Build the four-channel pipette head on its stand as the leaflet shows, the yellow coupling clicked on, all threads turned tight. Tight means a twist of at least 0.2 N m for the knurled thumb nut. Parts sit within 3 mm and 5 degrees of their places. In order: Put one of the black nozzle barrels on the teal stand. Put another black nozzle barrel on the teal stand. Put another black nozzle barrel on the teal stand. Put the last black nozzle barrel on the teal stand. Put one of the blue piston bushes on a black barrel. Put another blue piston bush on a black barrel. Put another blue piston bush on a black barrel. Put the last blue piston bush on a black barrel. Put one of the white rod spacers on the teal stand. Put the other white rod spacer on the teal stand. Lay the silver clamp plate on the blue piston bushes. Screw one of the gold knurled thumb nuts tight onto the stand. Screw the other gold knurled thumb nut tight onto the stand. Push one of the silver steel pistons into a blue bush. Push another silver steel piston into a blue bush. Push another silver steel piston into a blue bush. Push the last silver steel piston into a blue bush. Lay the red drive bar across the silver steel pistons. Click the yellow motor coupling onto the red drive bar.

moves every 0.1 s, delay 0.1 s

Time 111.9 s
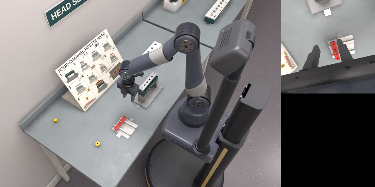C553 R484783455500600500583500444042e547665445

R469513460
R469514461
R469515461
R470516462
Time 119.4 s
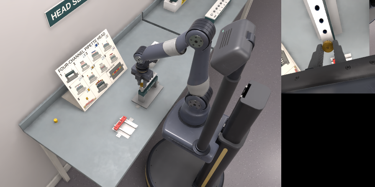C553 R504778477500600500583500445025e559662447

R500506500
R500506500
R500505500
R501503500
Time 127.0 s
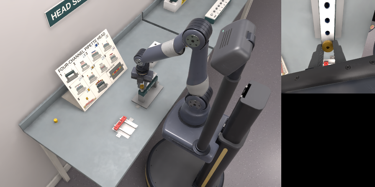C553 R504782476500600500595500470024e556663449

R500500501500515500500
R500500501500537500500
R500500501500551500500
R501500501500555500500
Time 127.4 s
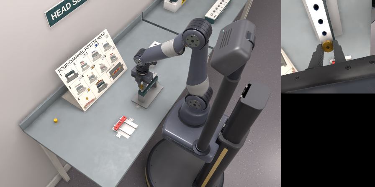C553 R504782477500600499579500438024e556663449

R501500500500556500500
R501500500500556500500
R501500500500556500500
R501500500500556500500
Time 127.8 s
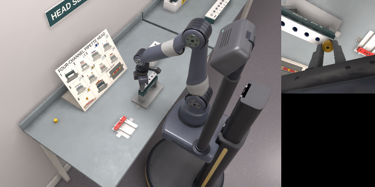C553 R504782477500600499506499400024e556663449

R501500499500556500500
R501500499500556500500
R501500499500556500500
R501500498500556500500
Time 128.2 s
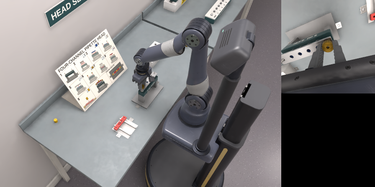C553 R504782477500600500430500429024e556663449

R501500498500555500500
R501500498500556500500
R500500499500556501500
R500500499500556501500
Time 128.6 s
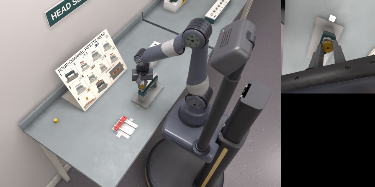C553 R504782477500600500400500505023e556663449

R500500499500555500500
R500500499500556501500
R499500499500555501500
R499500499500556501500
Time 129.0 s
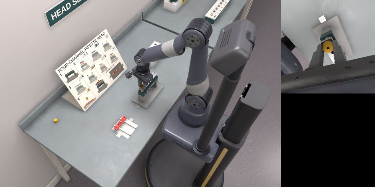C553 R504782477500600500437500577023e557663449

R499500499500556501500
R499500499500556501500
R499500499500541501500
R499500499500518501500
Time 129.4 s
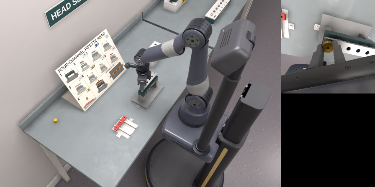C553 R504782477500600500512500599023e556663449

hold
hold
R500500500500500500500
hold
hold
hold
R500500500500500500500
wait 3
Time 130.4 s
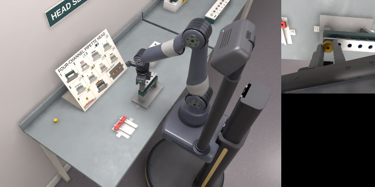C553 R504782477501600500522500598023e556663449

R500500500500500500511
hold
hold
hold
R501499500500499500500
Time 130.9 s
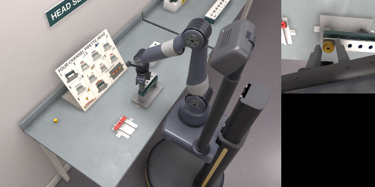C553 R504782477501600500522500598034e556663449

R501500500500482501500
R500500500500460501500
R500500500500448500500
R500500500500445500500
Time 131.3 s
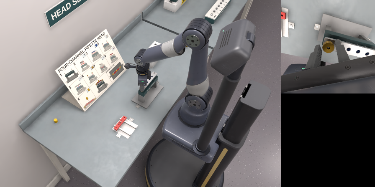C553 R504782477500600500493500600034e557663449

R500500500500445500500
R501499500500444500500
R501499500500445500500
R501500500500445500500
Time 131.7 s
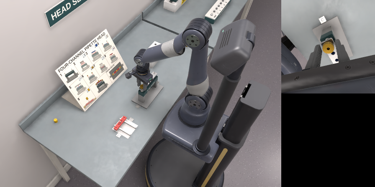C553 R504782477500600500421500561034e557663449

R500500500500445500500
R500500500500445499500
R500500501500445499500
R501500501500444500500
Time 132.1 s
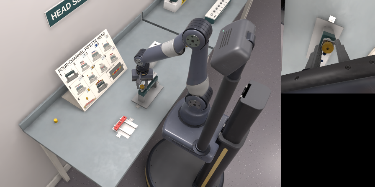C553 R504782477500600500401500483034e556663449

R501499500500444500500
R501499500500445500500
R500500500500445500500
R500500500500445500500
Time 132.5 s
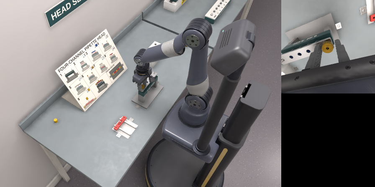C553 R504782477500600500447500415034e556663449

R500500500500444500500
R501500501500444500500
R501500501500444500500
R501499500500444500500
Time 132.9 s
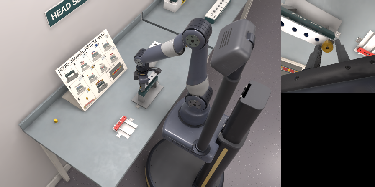C553 R504782477500600500527500404034e556663449

R500499500500445500500
R500500500501445500500
R501500500501461500500
R501500500500484500500
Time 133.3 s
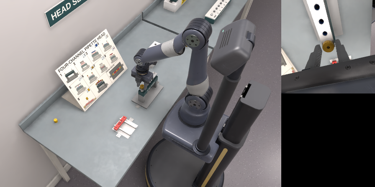C553 R504782477500600500590500456034e556663449

hold
R500500501500500500466
hold
R501499500
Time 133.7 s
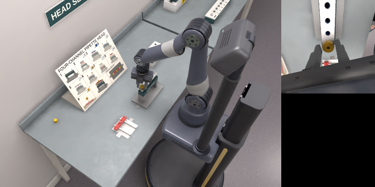C553 R504783477500600500595500469029e556663449

hold
R500499500500501500500
R500499500500517500500
R500499500500539501500
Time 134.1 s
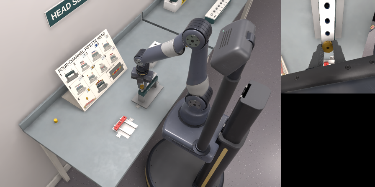C553 R504783477500600500595500469023e556663449

R500499500500552501500
R500499500500555500500
R500499500500555500500
R501499500500555501500
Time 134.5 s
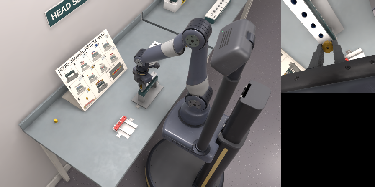C553 R504783477500600500553500415023e556663449

R501499500500556501500
R501499499500556500500
R501499499500555500500
R501499499500556501500
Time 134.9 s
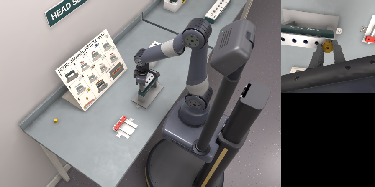C553 R504783477500600500473500404023e556663449

R501499499500555501500
R501499499500556500500
R500499499500556500500
R500499498500556501500
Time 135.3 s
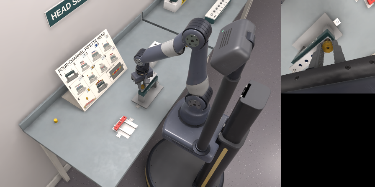C553 R504783477500600500410500456023e556663449

R500499498500555501500
R500499498500556500500
R500499498500555501500
R499499498500555501500
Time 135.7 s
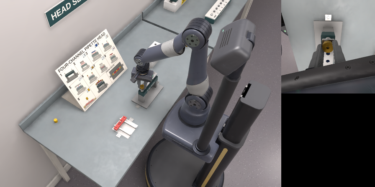C553 R504783477500600500407500538023e556663449

R499499498500556501500
R499499499500555501500
R499499499500555501500
R499499499500555501500
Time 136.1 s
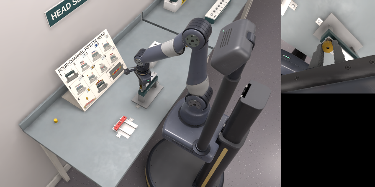C553 R504783477501600500465500594023e556663449

R499499499500538501500
R499499499500516501500
hold
hold
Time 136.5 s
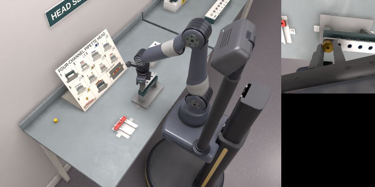C553 R504783477501600499520500598023e556663449

R500500500500500500500
hold
hold
hold
R500500500500500500500
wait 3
R500500500500500500511
hold
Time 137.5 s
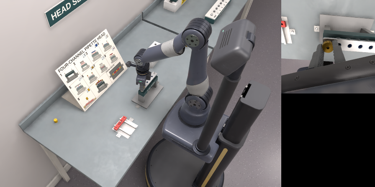C553 R504783477501600499521500598023e556663449

hold
hold
R501499500500498500500
R500499500500480501500
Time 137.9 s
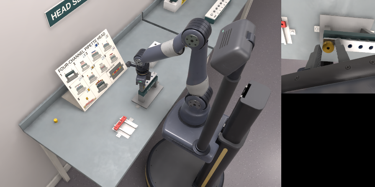C553 R504783477501600499521500598034e556663449

R499499500500459501500
R500500500500448500500
R500500500500445500500
R500500500500444500500
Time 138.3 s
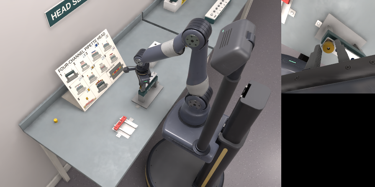C553 R504783477500600500460500592034e556663449

R501499500500445500500
R501499500500445500500
R501500500500445500500
R500500501500445500500
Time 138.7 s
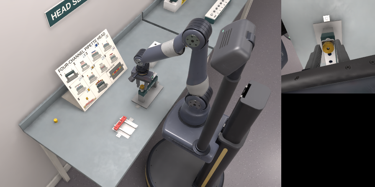C553 R504782477500600500405500532034e556663449

R500500501500444500500
R501500500500445500500
R501500500500445500500
R501499500500445500500
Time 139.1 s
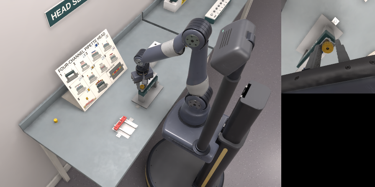C553 R504783477500600500413500451034e556663449

R500499500500444500500
R500500500500444500500
R501500500500445500500
R501500501500445500500
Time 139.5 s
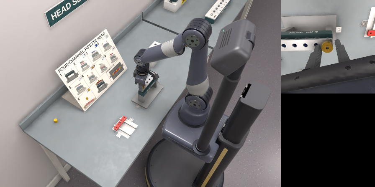C553 R504783477500600499478499402034e556663449

R501500501501444500500
R500500500501444500500
R500499500500444500500
R501499500500445499500
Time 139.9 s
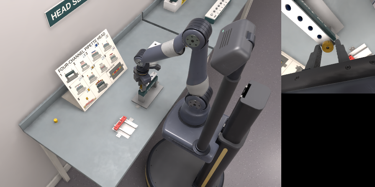C553 R504783477500600500558500419034e556663449

R501500500500447500500
R500500500500464500500
R501500501500486500500
R501500500500497500500
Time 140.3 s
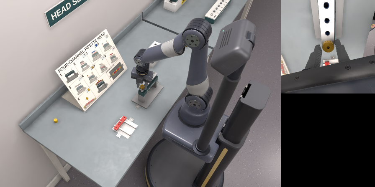C553 R504783477500600500595500469034e556663449

R501500500500500500466
hold
hold
hold
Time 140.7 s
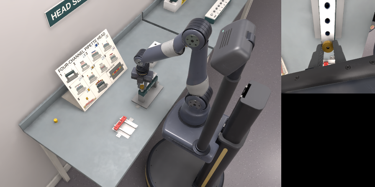C553 R504783477500600500595500470024e556663449

R500499500500501500500
R500499500500519500500
R500499500500541500500
R500499500500552500500
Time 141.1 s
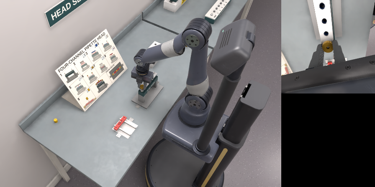C553 R504783477500600500587500451023e556663449

R500499500500555500500
R501499500500556500500
R501499500500556500500
R501499500500555500500
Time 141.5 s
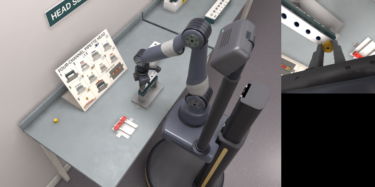C553 R504783477500600500523500403023e556663449

R501499499500555501500
R501499499500556501500
R501499499500555500500
R501499499500555500500
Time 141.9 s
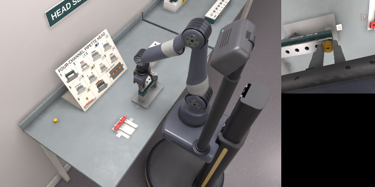C553 R504783477500600500443500418023e556663449

R501499499500556500500
R500499498500556500500
R500499498500556500500
R500499498500556501500
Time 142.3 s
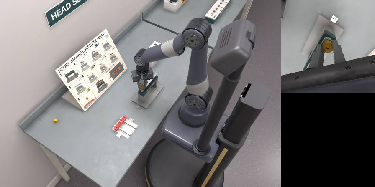C553 R504783477500600500401500487023e556663449

R500499498500555501500
R500499498500555501500
R499499498500555501500
R499499498500556501500
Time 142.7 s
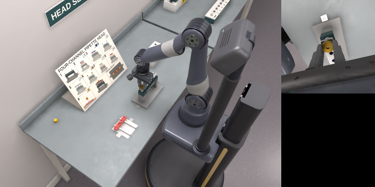C553 R504783477500600500424500565023e556663449

R499499498500556501500
R499499499500556501500
R498499499500554501500
R498499499500537501500
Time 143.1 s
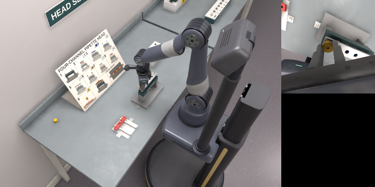C553 R504783477501600499498501600023e556663449

R498499499500515501500
hold
hold
R500500500500500500500
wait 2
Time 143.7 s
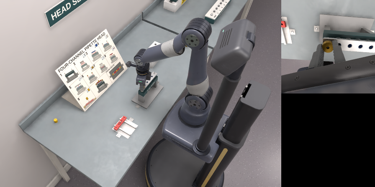C553 R504783477501600499521501598023e556663449

hold
R500500500500500500500
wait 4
R500500500500500500511
hold
hold
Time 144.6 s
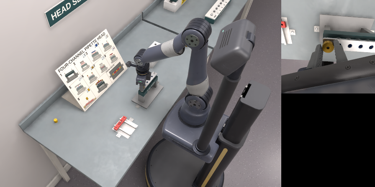C553 R504783477501600499522501598033e556663449

hold
R501499500500488501500
R500499500500466501500
R499499500500450500500
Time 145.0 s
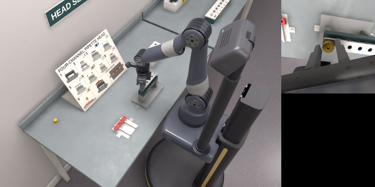C553 R504783477500600499508501600034e556663449

R499500500500445500500
R500500500500445500500
R501500500500445500500
R501500500500444500500
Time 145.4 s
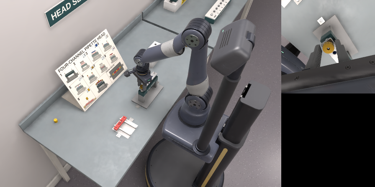C553 R504783477500600500432500574034e556663449

R501500500500444500500
R500499501500445500500
R500499501500445500500
R501500500500445500500
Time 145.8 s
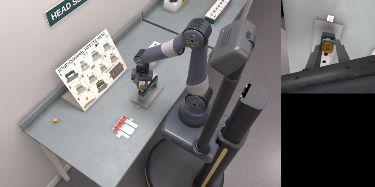C553 R504783477500600500400500499034e556663449

R501500500500444500500
R501500500500444500500
R500500500500445500500
R500499500500444500500
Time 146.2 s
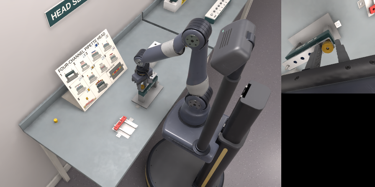C553 R504783477500600500434500425034e556663449

R501499500500444500500
R501500501500444500500
R501500501500445500500
R500500500500445500500
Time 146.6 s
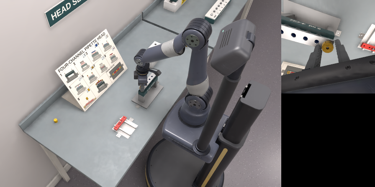C553 R504783477500600499512499401034e556663449

R500500500501444500500
R500500500501445500500
R501499500500445500500
R501499500500456500500
